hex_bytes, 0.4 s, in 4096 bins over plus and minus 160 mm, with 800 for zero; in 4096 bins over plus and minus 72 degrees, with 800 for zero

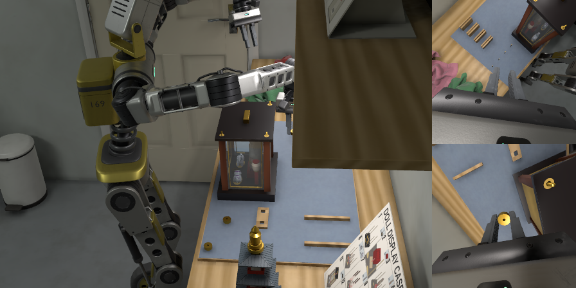R 189 934 1516, 0 100 0, -96 0 29, 23. L 81 830 1978, 19 87 -46, -92 0 -38, 20. Base. Camera 1186, -3 54 84, 100 6 0

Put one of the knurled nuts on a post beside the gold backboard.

4AEA6E57D8068037A6FEF800800800800800800D21800800800
